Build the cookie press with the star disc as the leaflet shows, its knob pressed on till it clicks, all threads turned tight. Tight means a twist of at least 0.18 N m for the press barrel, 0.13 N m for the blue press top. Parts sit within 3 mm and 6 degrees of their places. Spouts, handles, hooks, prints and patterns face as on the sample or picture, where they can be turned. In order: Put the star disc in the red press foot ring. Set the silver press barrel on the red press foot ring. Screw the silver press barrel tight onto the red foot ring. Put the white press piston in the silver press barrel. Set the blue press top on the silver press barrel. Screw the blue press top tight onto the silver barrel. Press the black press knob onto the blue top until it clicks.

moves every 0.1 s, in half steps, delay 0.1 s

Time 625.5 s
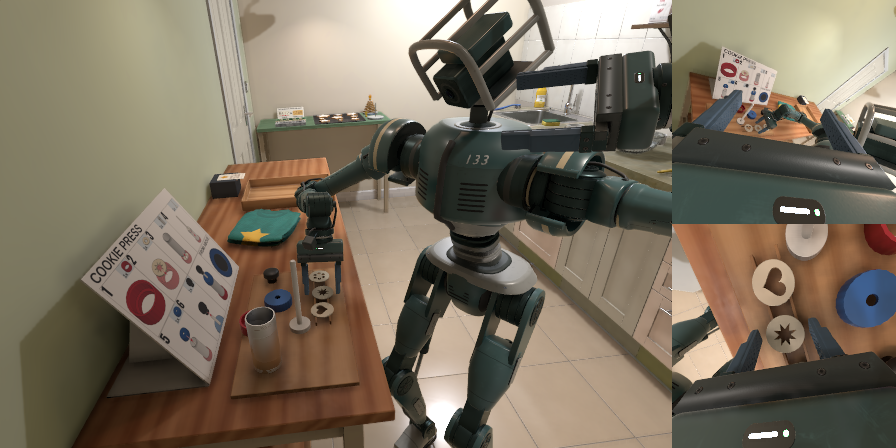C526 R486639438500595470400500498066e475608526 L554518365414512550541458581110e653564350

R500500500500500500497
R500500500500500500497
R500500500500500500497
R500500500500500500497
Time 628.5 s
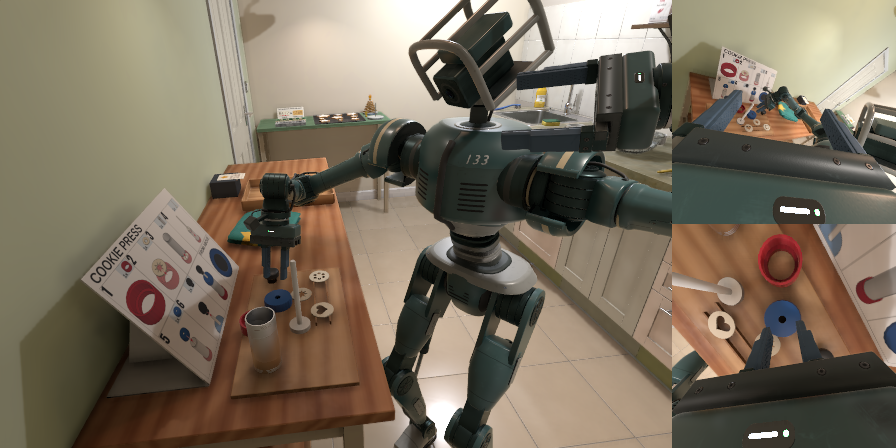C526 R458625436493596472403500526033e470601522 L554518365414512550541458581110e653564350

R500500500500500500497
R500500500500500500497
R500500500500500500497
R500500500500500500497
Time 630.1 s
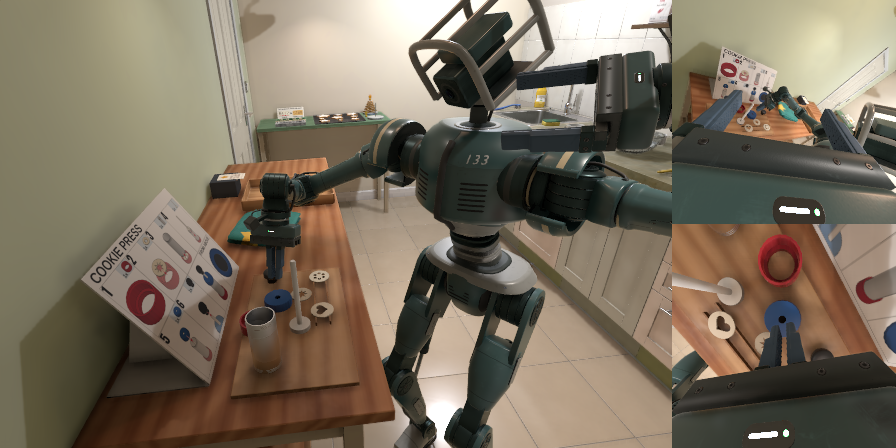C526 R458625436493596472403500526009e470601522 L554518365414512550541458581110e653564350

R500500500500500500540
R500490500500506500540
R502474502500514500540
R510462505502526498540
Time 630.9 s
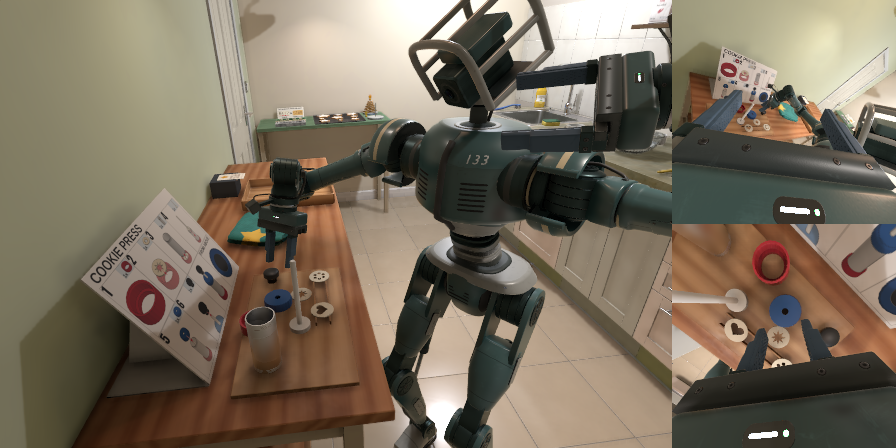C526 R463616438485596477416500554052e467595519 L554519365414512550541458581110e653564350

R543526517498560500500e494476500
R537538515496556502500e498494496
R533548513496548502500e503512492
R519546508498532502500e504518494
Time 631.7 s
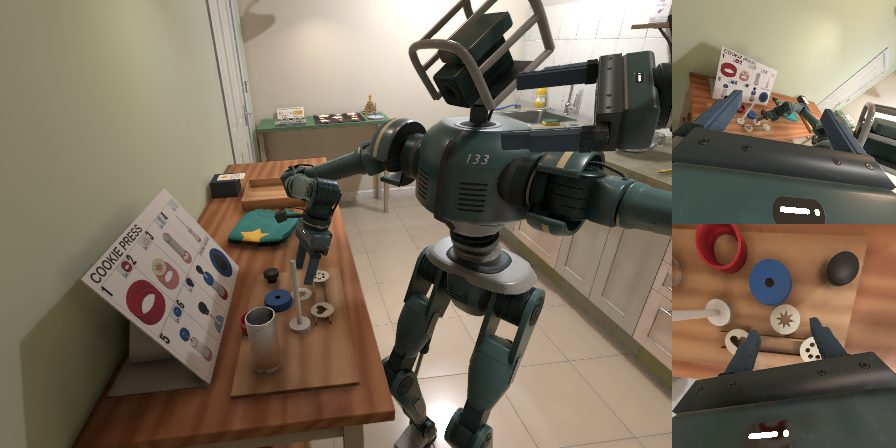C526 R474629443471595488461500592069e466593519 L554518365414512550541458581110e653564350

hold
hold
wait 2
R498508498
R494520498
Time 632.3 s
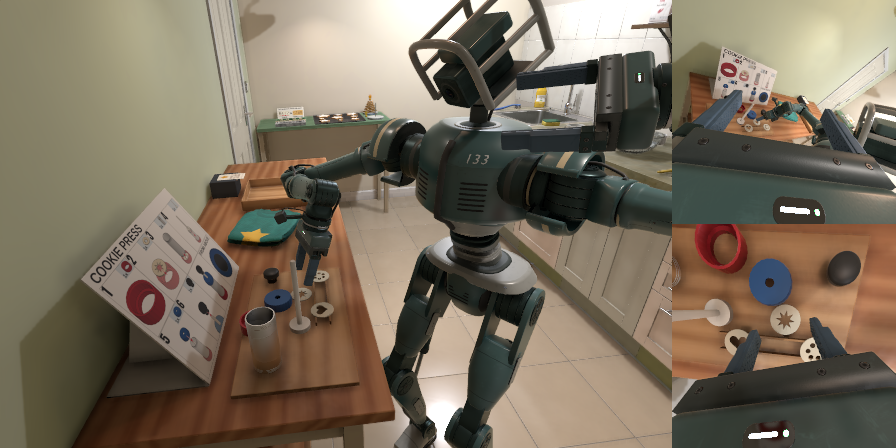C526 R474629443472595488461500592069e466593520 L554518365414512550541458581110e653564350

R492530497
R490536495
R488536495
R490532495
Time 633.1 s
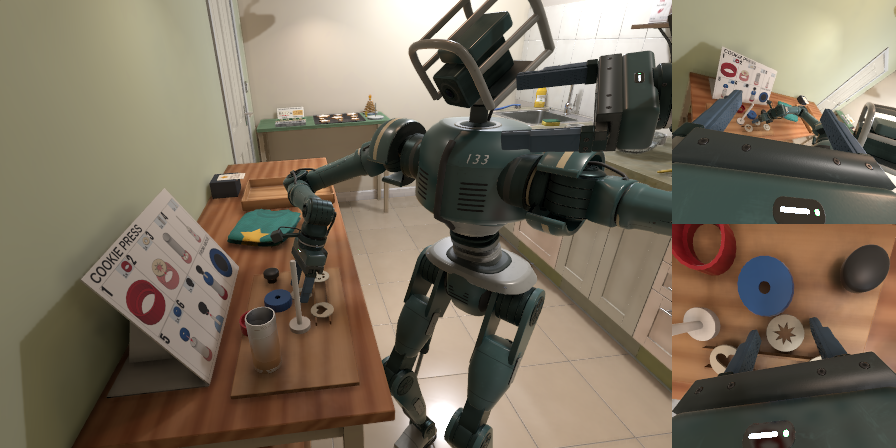C526 R470641441472595488461500592069e468597521 L554518365414512550541458581110e653564350

hold
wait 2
R500500500502500500497
R500500500502500500497
R500500498500500500497
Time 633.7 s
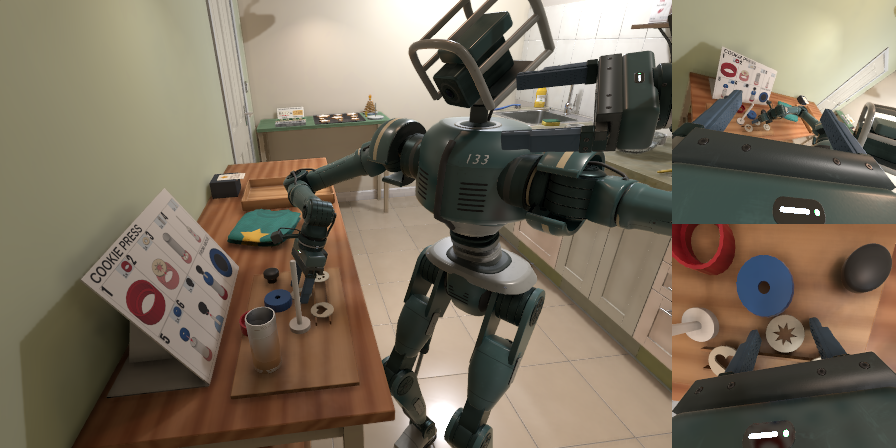C526 R470641441471595488461500592066e468597521 L554518365414512550541458581110e653564350

hold
R500500500500500500497
hold
R500500500500500500497
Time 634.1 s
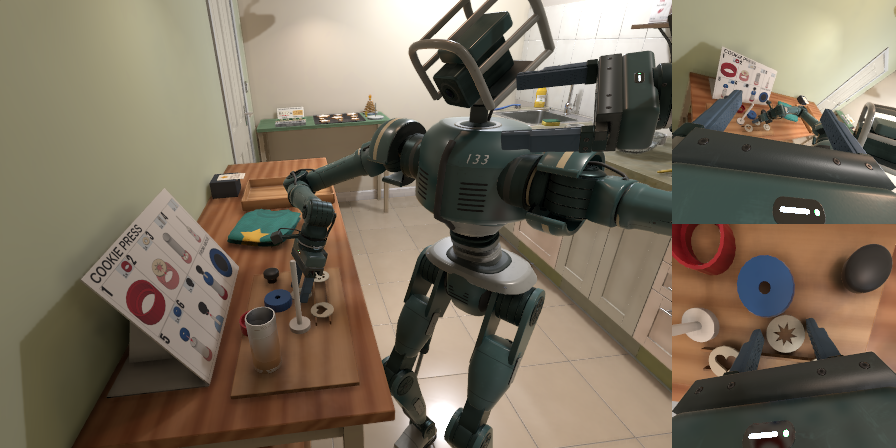C526 R470641441471595488461500592060e468597521 L554518365414512550541458581110e653564350

hold
R500500500500500500497
hold
R500500500500500500497
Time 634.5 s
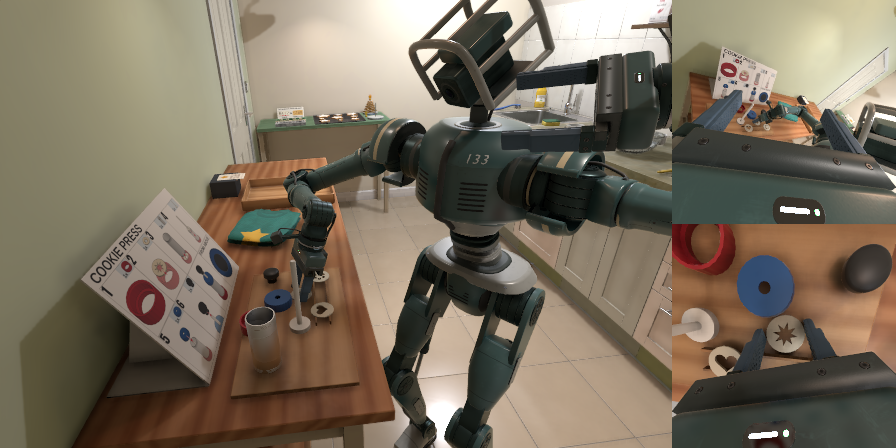C526 R470641441471595488461500592054e468597521 L554518365414512550541458581110e653564350

hold
R500500500500500500497
hold
R500500500500500500497
R500500500500500500497
R502490502500500500497
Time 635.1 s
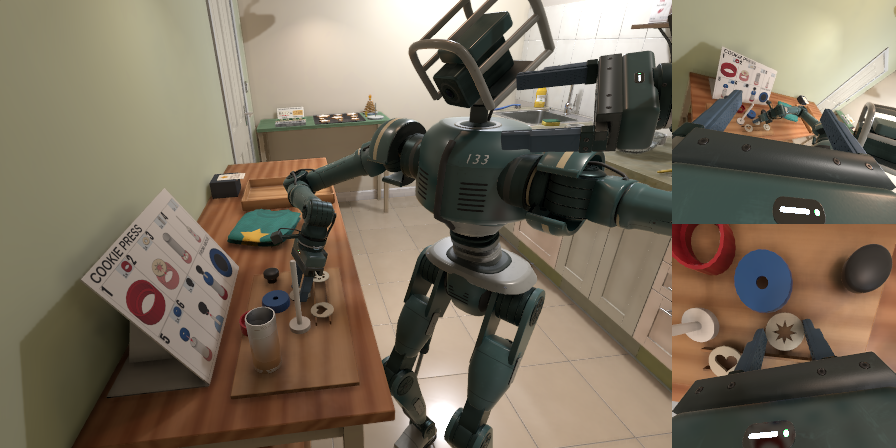C526 R470641441471595488461500592051e468597521 L554518365414512550541458581110e653564350

R504472502500500500497
R494458504500498500497
R476454504500492500497
R450458502500486500497
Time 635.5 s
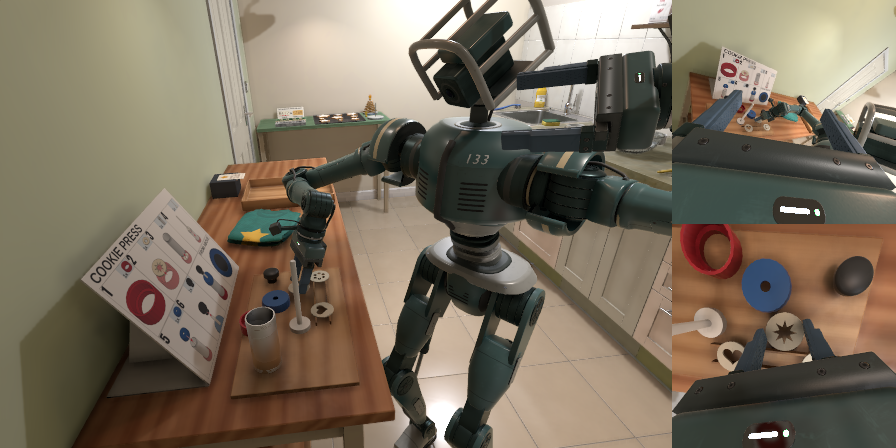C526 R469634442472595488459500591051e467595521 L554518365414512550541458581110e653564350

R424464498502478500497
R415468483502470500497
R419474462500466500497
R437482437498466500500
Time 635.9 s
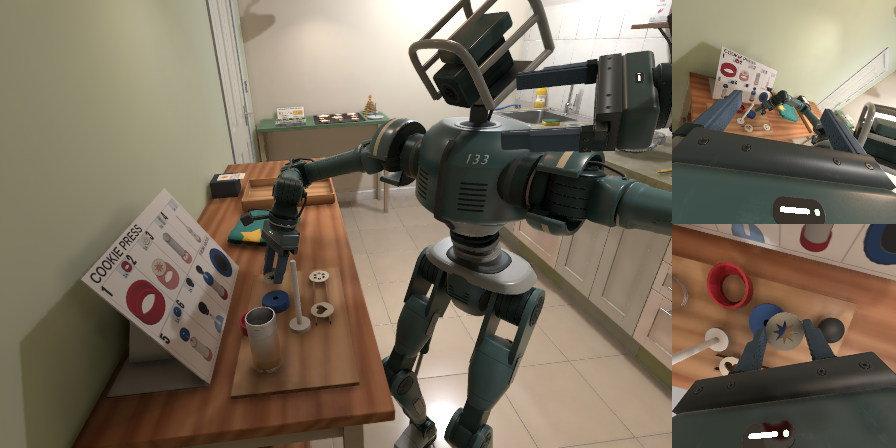C526 R453626440475595484443499582051e466589523 L554518365414512550541458581110e653564350

R464490415498466500500
R491502403500468502500
R509514406500474504497
R513522429498482502497
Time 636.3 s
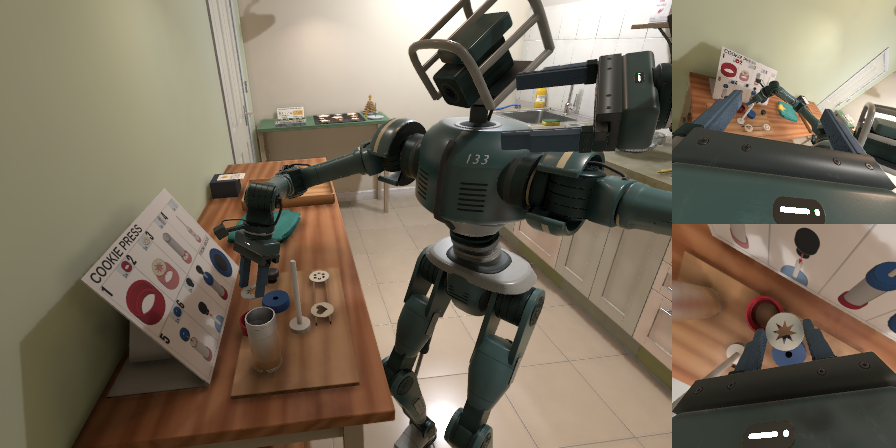C526 R447625421480595478425500566051e463589509 L554518365414512550541458581110e653564350

R509528459498490502497
R505524484
R502510496500498500500
hold
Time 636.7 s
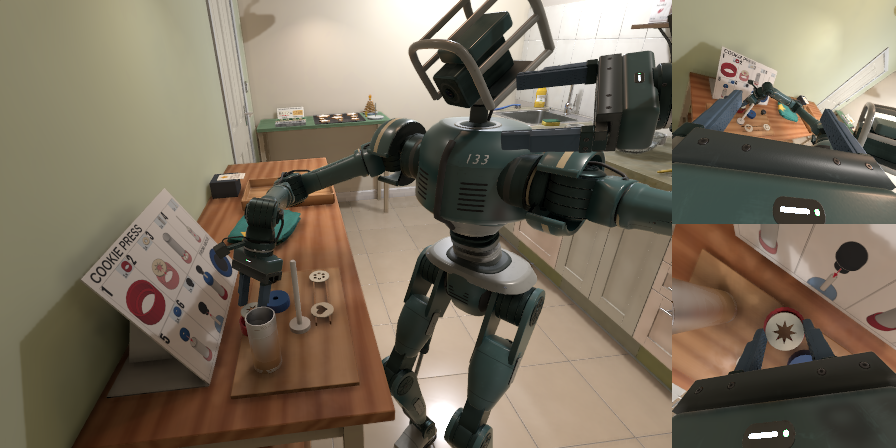C526 R448630413481595476421499561051e464592501 L554518365414512550541458581110e653564350

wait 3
R502502500500500500497
R502502500500500500497
R500500500500500500497
R498500500500500500497
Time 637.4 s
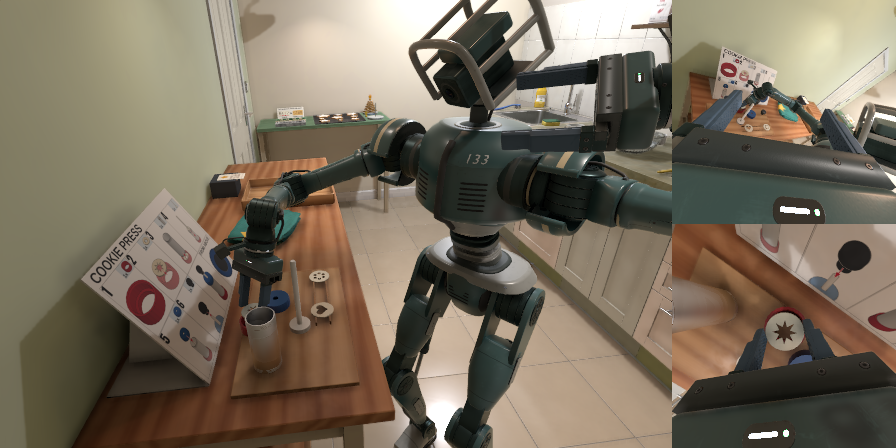C526 R448630413481595475420500560051e464592501 L554518365414512550541458581110e653564350

R500500500500500500497
R500500500500500500497
hold
R500500500500500500497
R500500500500500500497
R500500500500500500497
R500504500500500500497
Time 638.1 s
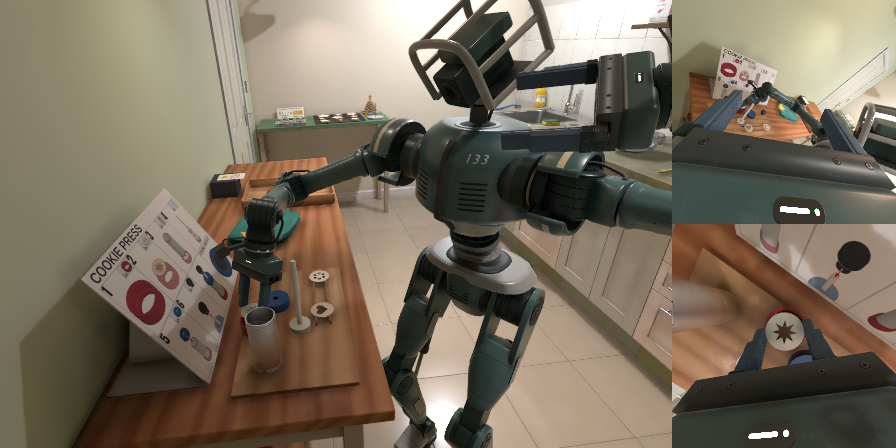C526 R448630413481595475420500560051e464592501 L554518365414512550541458581110e653564350

R502514500500500500497
R502520500
R500518500
R500512500
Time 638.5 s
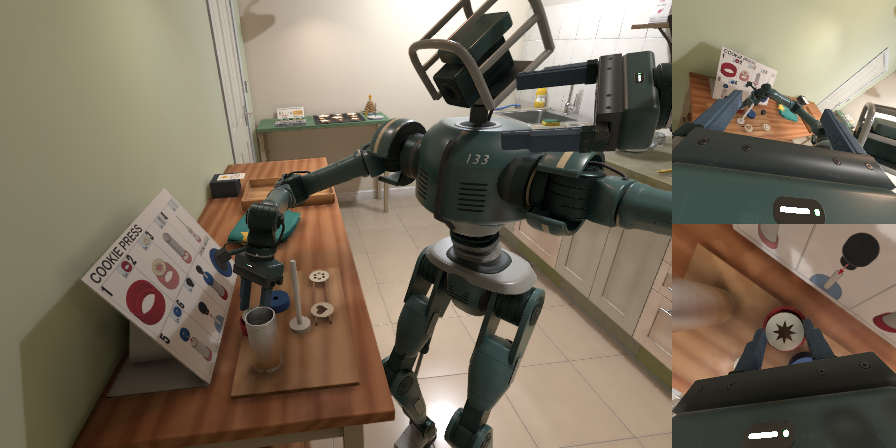C526 R448633413481595476420500560051e464593501 L554518365414512550541458581110e653564350

R500506500500500500497
R500502500500500500497
R500500500500500500497
R502500500500500500497
R500500500500500500529
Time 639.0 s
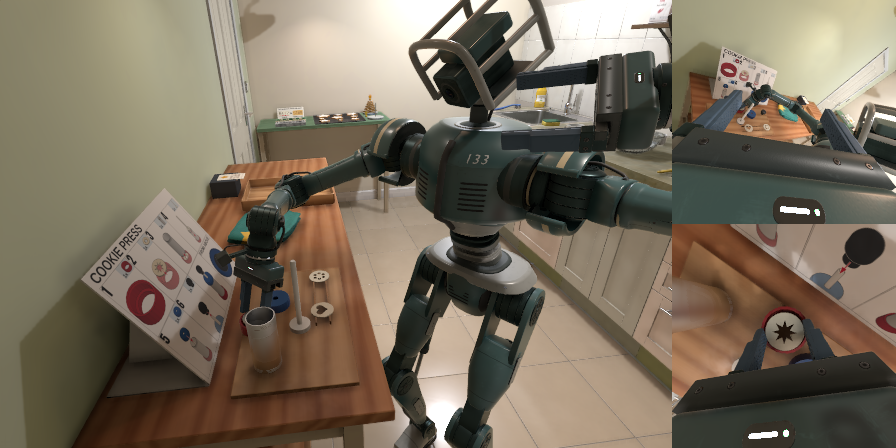C526 R448635413481595476420500560051e465594501 L554518365414512550541458581110e653564350

R500500500
hold
hold
hold
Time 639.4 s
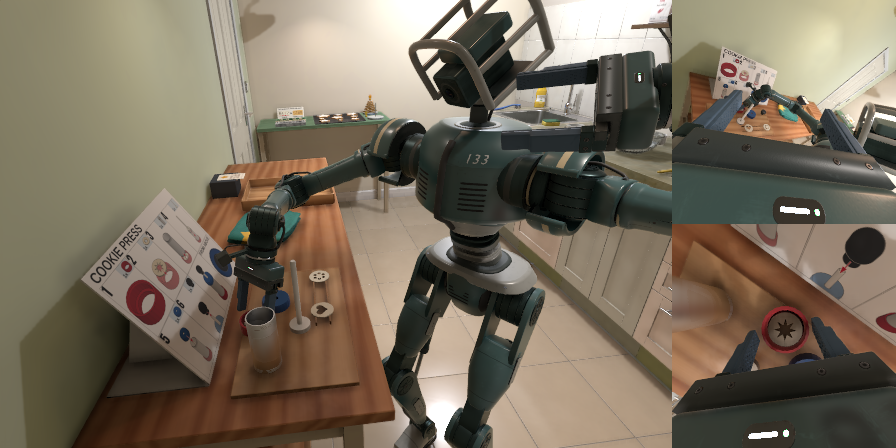C526 R448635413481595476420500560078e465594501 L554518365414512550541458581110e653564350

hold
R502490502500498500500
R504474504502494500500
R500454502506484502500
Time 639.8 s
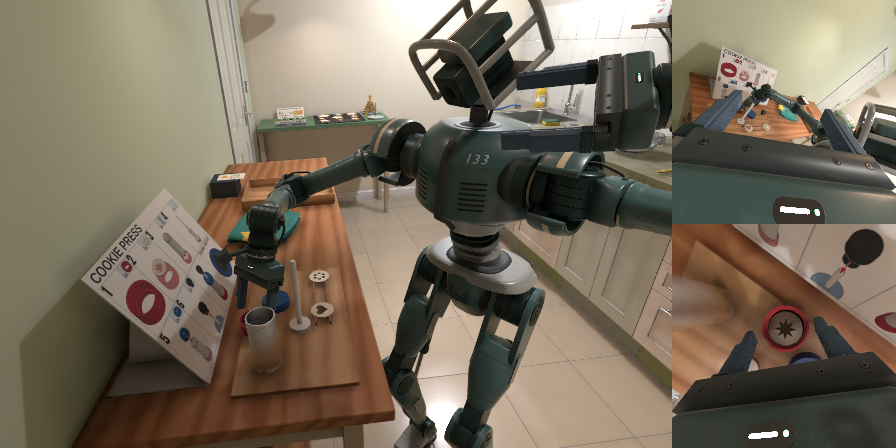C526 R449633414481595475419500559080e464594501 L554518365414512550541458581110e653564350

R491436491512468505500
R482434479515452507500
R476440470517444507500
R477446466518442505500
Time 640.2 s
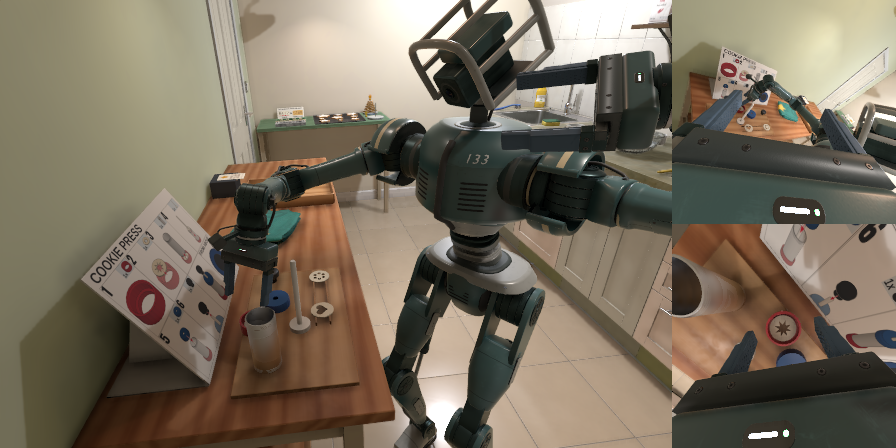C526 R446620411484597479406492534080e463586496 L554518365414512550541458581110e653564350

R479452464518440505500
R485456463516438505500
R489458461516438503500
R495460461516438503500
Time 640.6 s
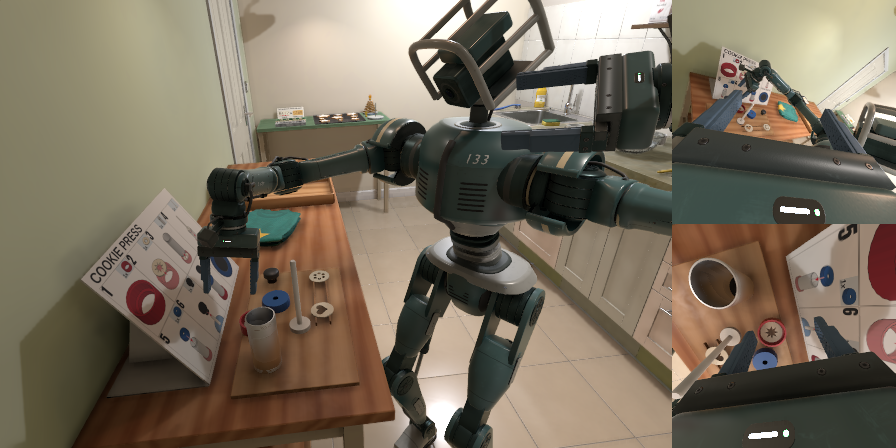C526 R442609403490598486402488487080e463576483 L554518365414512550541458581110e653564350

R505460460514438501500
R517462459512438501500
R531466460510438501500
R545474463512438499500
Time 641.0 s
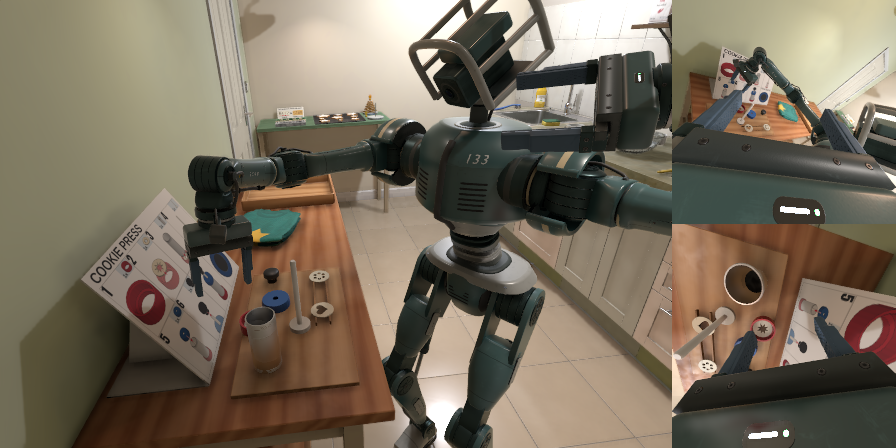C526 R444600394495600493419491442080e468567469 L554518365414512550541458581110e653564350

R561484469510438497500
R562502475508444497500
R552526482506456496500
R535540489504470498500
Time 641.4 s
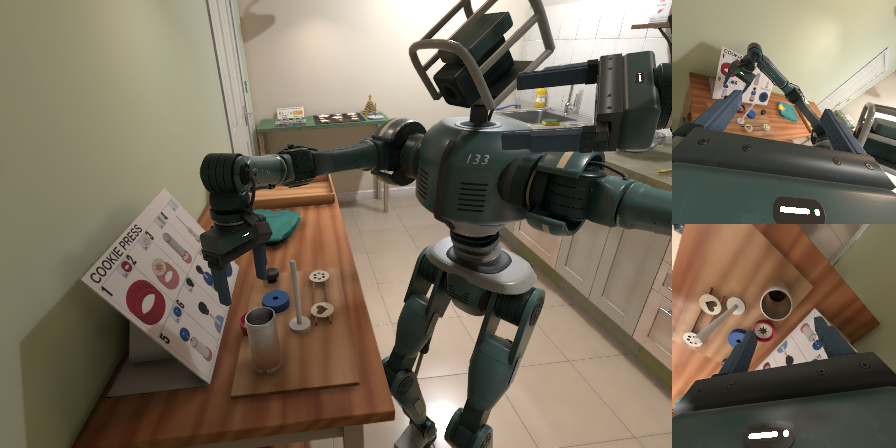C526 R457598387499600499452498412080e474563459 L554518365414512550541458581110e653564350

R516540495502484498500
R504526498
R498512500
hold
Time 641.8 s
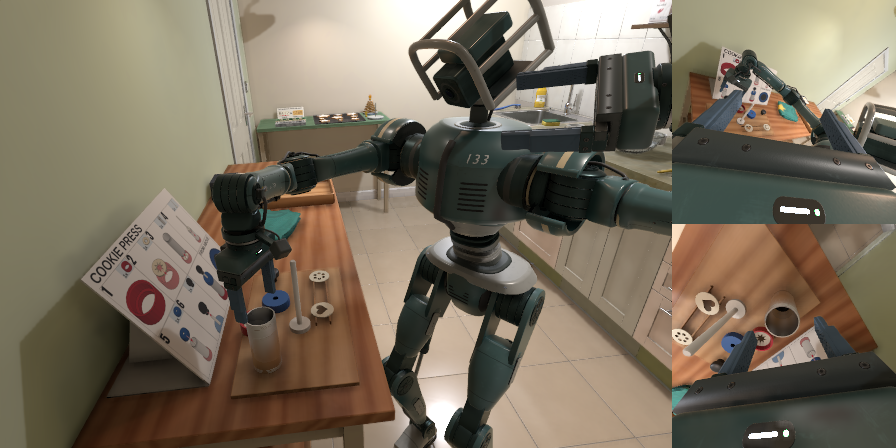C526 R460605386500600500462500408080e475567458 L554518365414512550541458581110e653564350

hold
hold
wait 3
R502510502
R502520502
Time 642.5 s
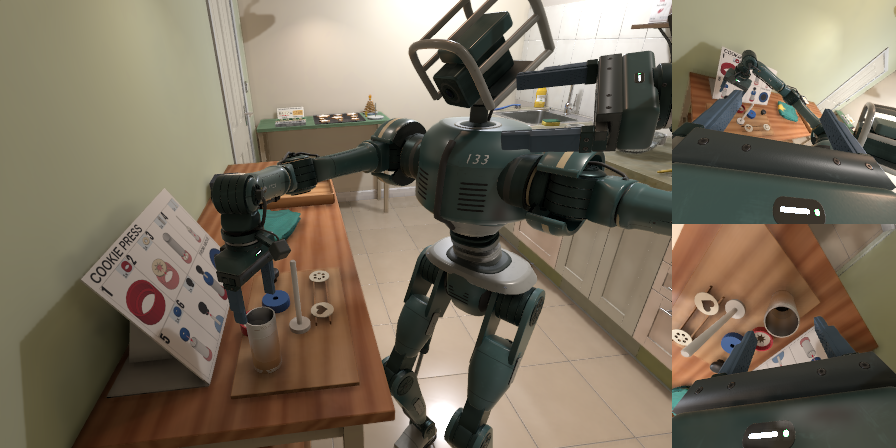C526 R460606386500600500461500408080e475567458 L554518365414512550541458581110e653564350

R502530502
R504534504
R502536504
R500534500
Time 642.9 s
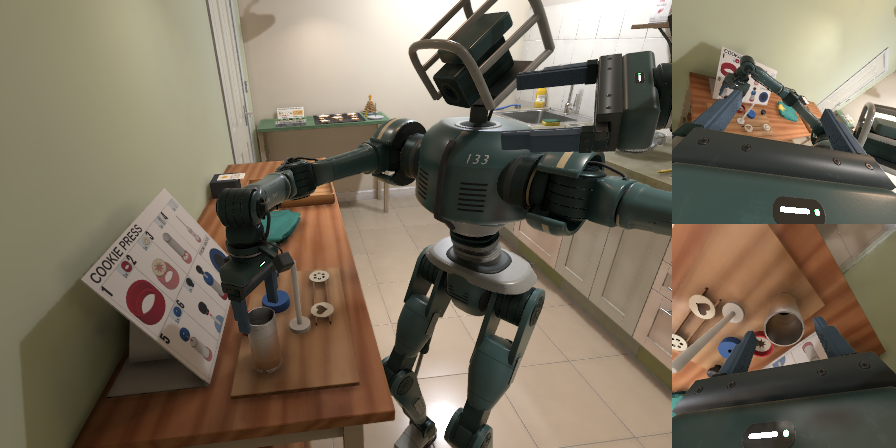C526 R460612387500600500461500408080e474571460 L554518365414512550541458581110e653564350

R500528500
R500518500
hold
R500502500
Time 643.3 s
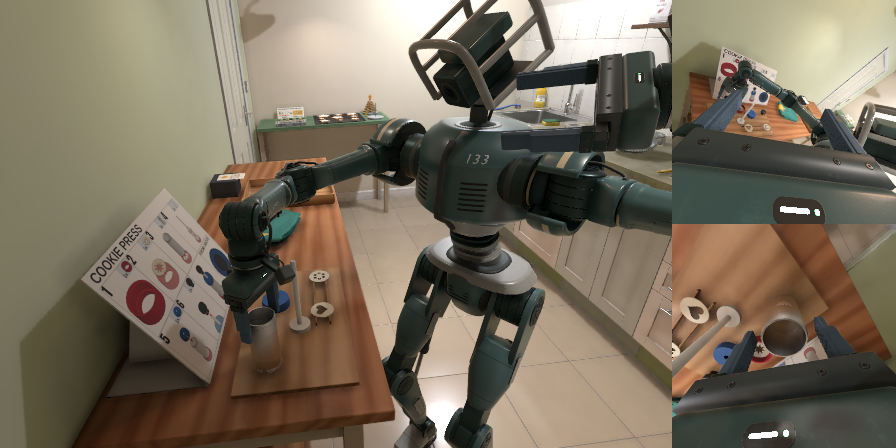C526 R460618387500600500461500408080e473574460 L554518365414512550541458581110e653564350

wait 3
R500500500500500500460
R500500500500500502460
R500500500500500500460
R500500500500500500460
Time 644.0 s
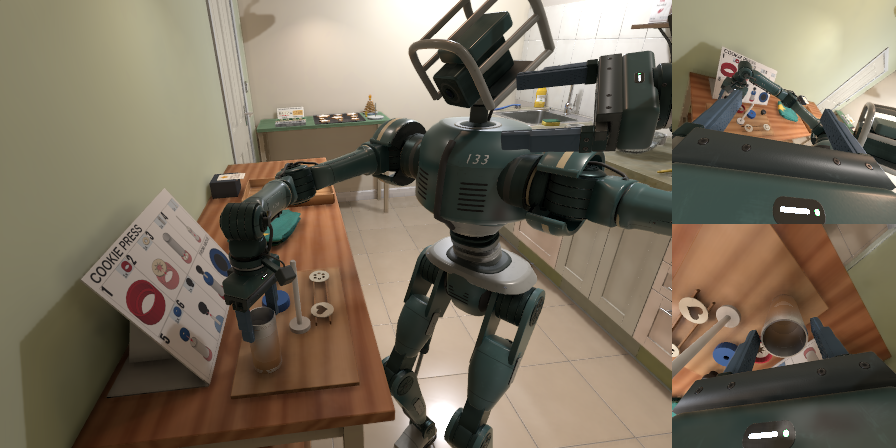C526 R460618387500600500461500408066e473574460 L554518365414512550541458581110e653564350

R500500500500500500460
R500500500500500500490
R500500500500500500490
R500500500500500500490
R500492500500498500500
R500476500
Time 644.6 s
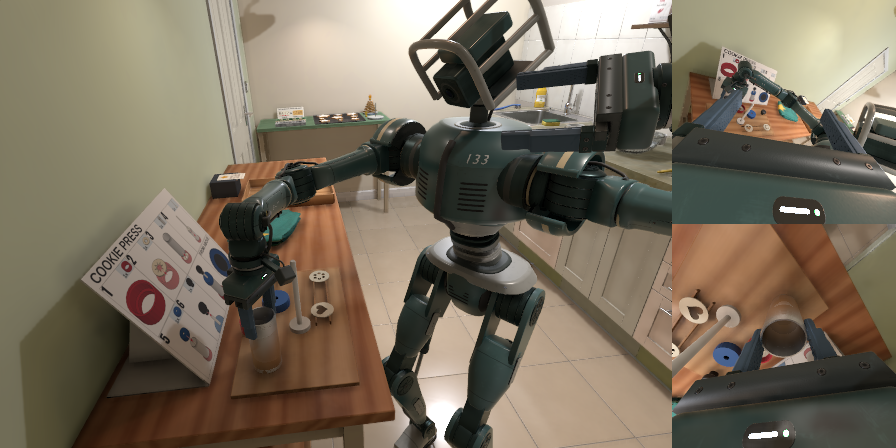C526 R460618387500600500461500408055e473574460 L554518365414512550541458581110e653564350

R495458512500490500500
R488448529500474500500
R480448547500460500500
R473460558500450502500
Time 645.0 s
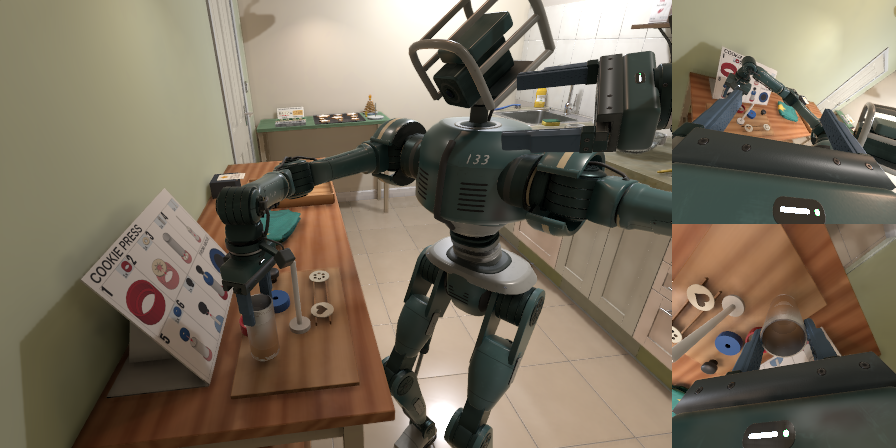C526 R459610390500600500471500404055e471570463 L554518365414512550541458581110e653564350

R471472566500442502500e469482566
R471482570500442500500
R471496566500448500500
R473512560502458500500
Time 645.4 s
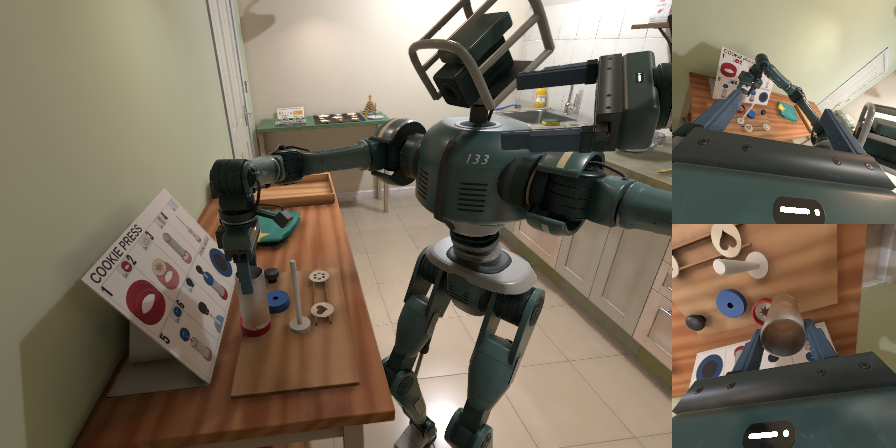C526 R453603404499600499512499401055e465567477 L554518365414512550542458581110e653564350

R481522543502472500500
R490526521500484500500
R498522506500492500500
hold
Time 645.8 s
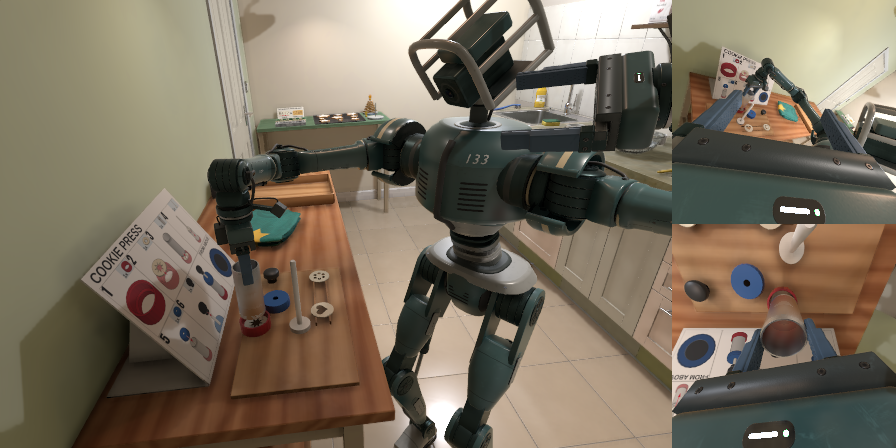C526 R449608413500600500535500406055e462569486 L554518365414512550541458581110e653564350

hold
hold
hold
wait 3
R502506502 L492516501498500500480
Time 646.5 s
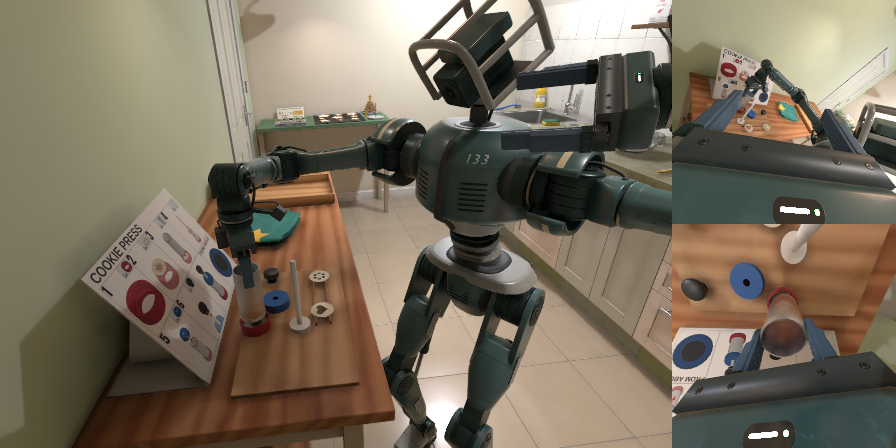C526 R449609413500600500536500407055e462570486 L554518365414512550541458581110e653564350

R502514504 L480538500
R500516504 L468560502496502500500
R500514502 L460576503492504499500
R500514500 L456586505490504499500
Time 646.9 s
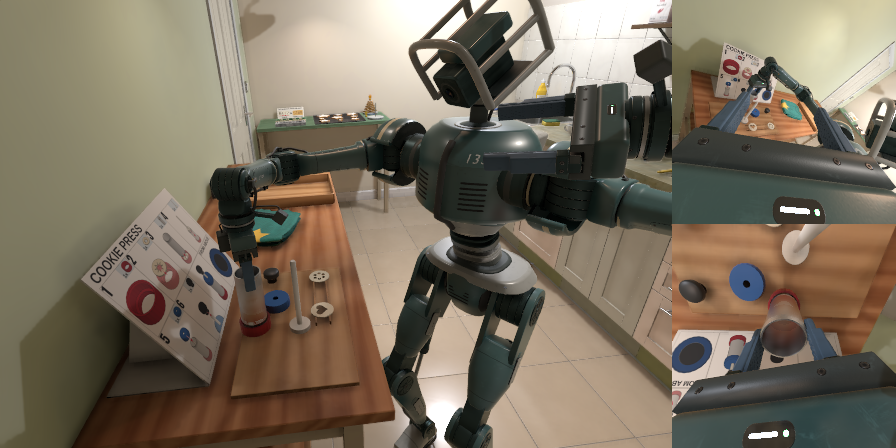C526 R449612414500600500536500407055e462571487 L548528365415513551542460581090e654565351

R500512500500504500500 L454590504488504499500
R500514500500516500500 L452590504488506499500
R500516500500534500500 L452590504486506499500
R500518500500566498500 L452590504486506499500
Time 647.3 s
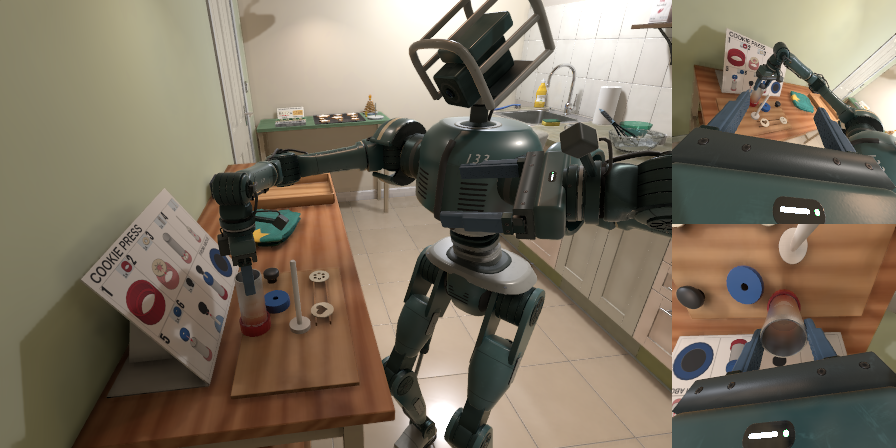C526 R449614414500600500528500404055e462572488 L537548366417518553545467583090e652567349

R500518500500594498500 L452590504486508499500
R500518500500606498500 L450590504484508499500
R500518500500608500500 L450590504484508499500
R502518502500610500500 L452590504484508499500e453518482
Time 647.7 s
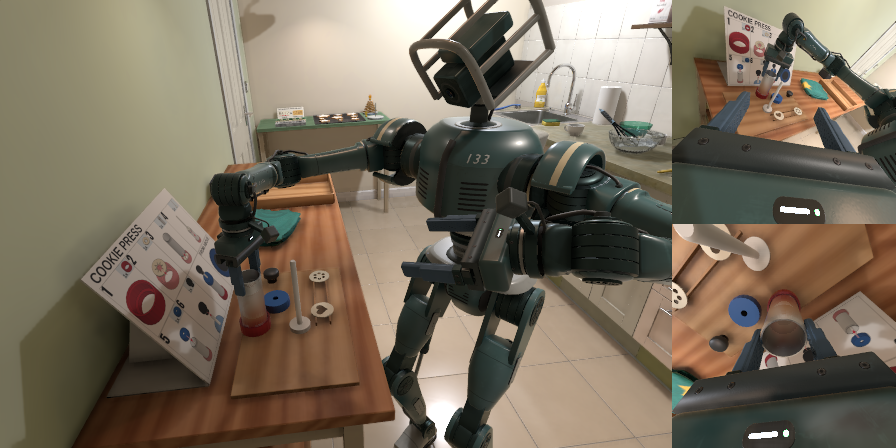C526 R449614414500600500459500409055e462573487 L527569367420525555550477583090e644572345

R500518502500608498500 L452588502484508499500
R500518502500608498500 L450588504484510501500
R502518500500608498500 L449590506486510499500
R502518500500610498500 L449590506486508499500
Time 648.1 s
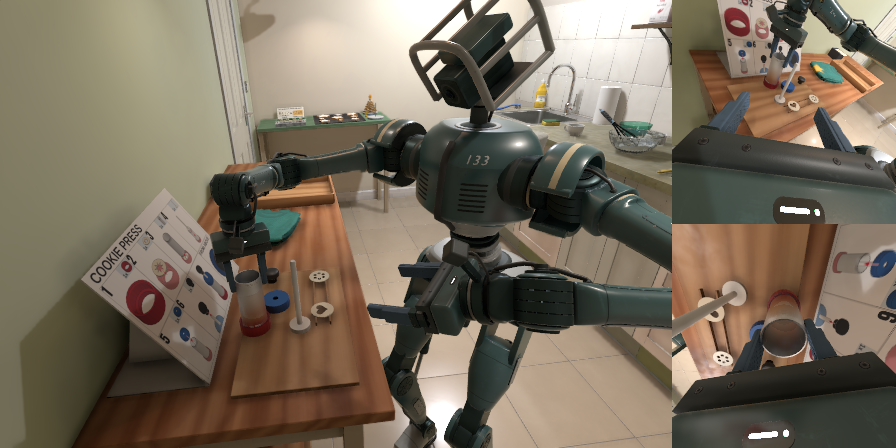C526 R449614414500600500405500468055e462575487 L516589368425532558556487581090e633577342

R502518502500608498500 L449588506486508499500
R502518502500608498500 L449588508488508499500
R500518502500608498500 L449588508490508501500
R500518500500608498500 L447588508490508501500
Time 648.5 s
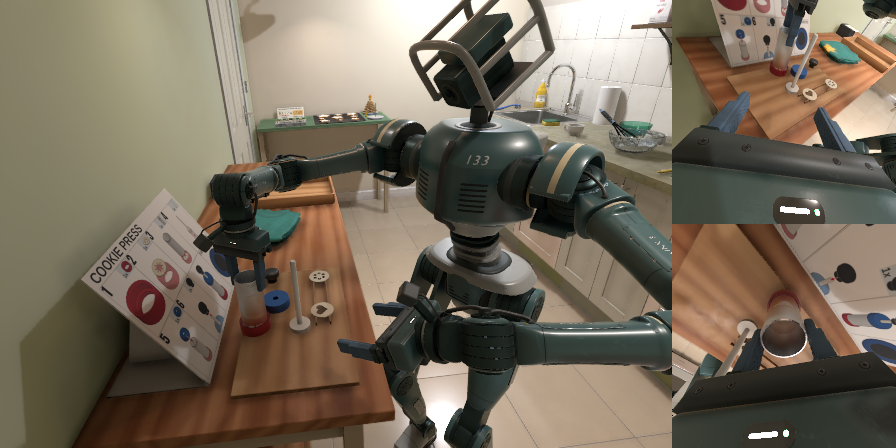C526 R449614414499600500412499547055e462576486 L505608370429538559562494578090e620585341

R502518500500608498500 L447584510490508499500
R502518502498610498500 L447580514492506499500
R500518502498608498500 L451572516494504500500e445528516
R500518500498608496500e500504506 L459550517
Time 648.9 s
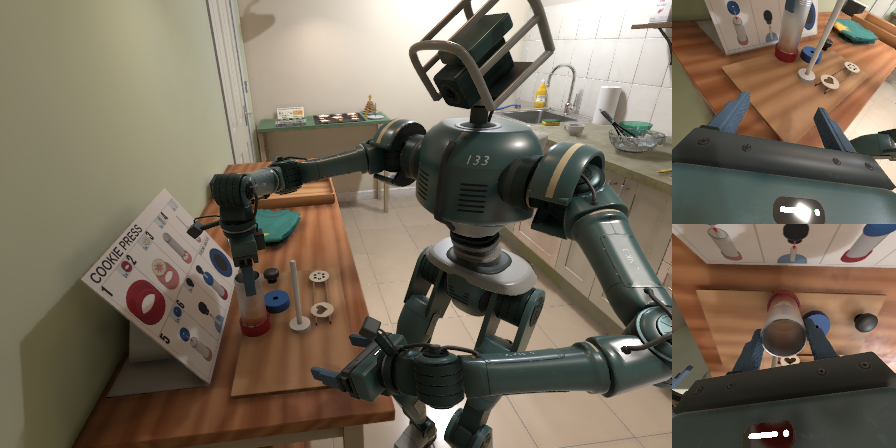C526 R449614414499600500474500597055e463577486 L493627373432541561567499575090e606595343

R500518500498610496500e498496506 L471526516
R502518500498608498500 L485512509
R502516500498604498500
R500510500498578498500
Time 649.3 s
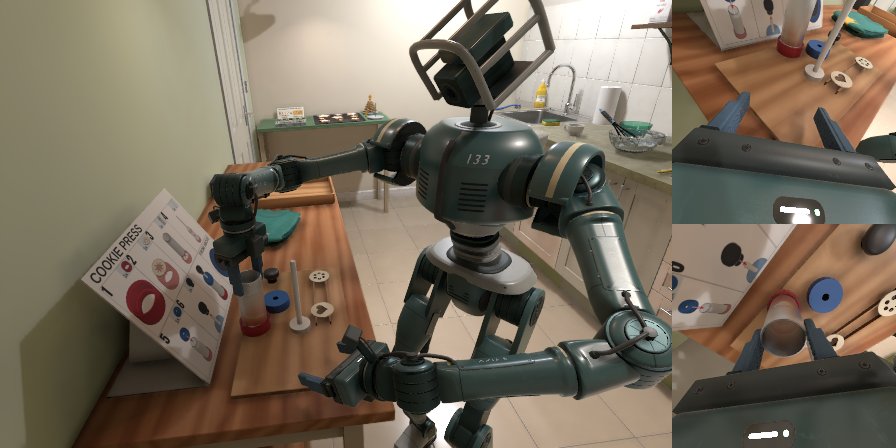C526 R449614414499600500553500585055e462576486 L488632376433542561567500574090e599598346

R500502500498550498500
R500500500498526498500 L500500500
hold
hold
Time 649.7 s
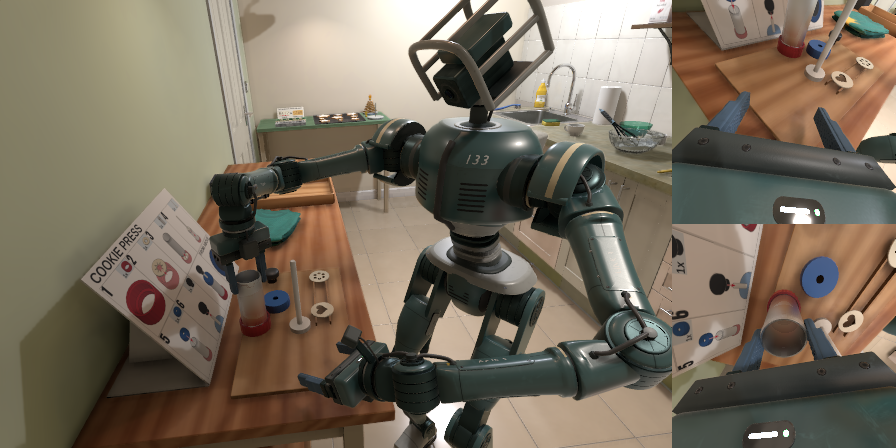C526 R449614414500600500578500563055e462577486 L488632376433542561567500574090e599598346

R502486500500498500500e498484502
R502474496500492500500e498470502
R505472488500474500500e501472490
R510478477500452500500
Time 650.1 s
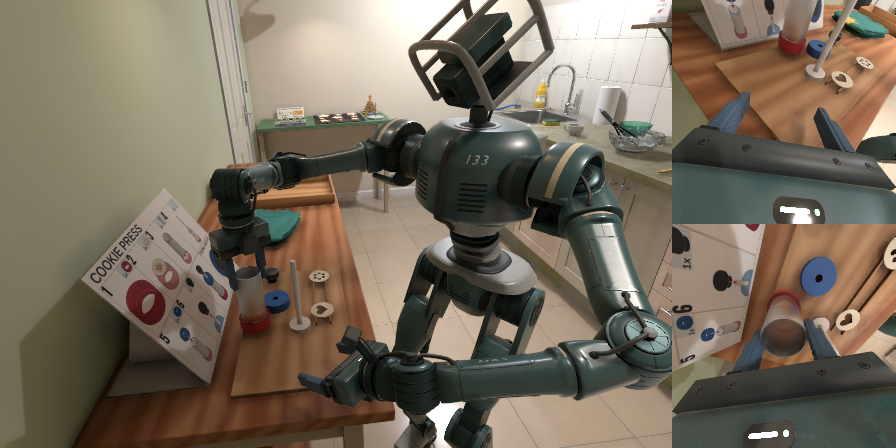C526 R449611414500600500574500567055e462574486 L488632376433542561567500574090e599598346

R514484469500430502500
R517488465500414502500
R517492467500406502500
R516494469500402500500
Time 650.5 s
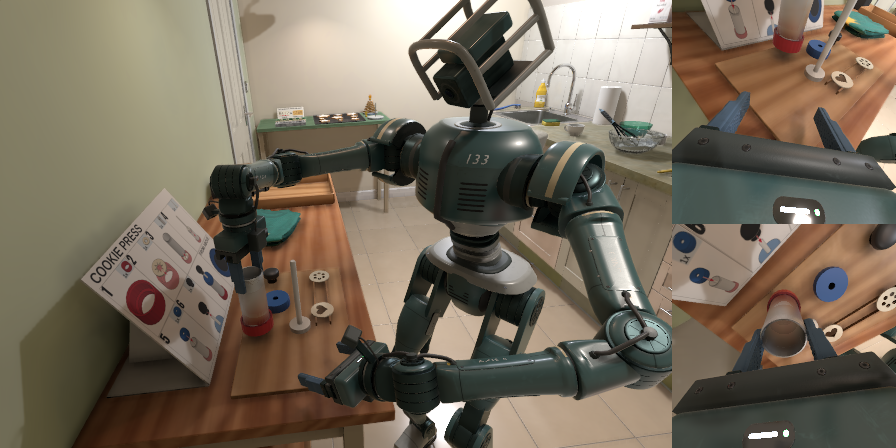C526 R452608407500600500526500596055e464570480 L488632376433542561567500574090e599598346

R516494471498402500500
R518496473498402502500
R518498475500402502500
R518498477500402500500
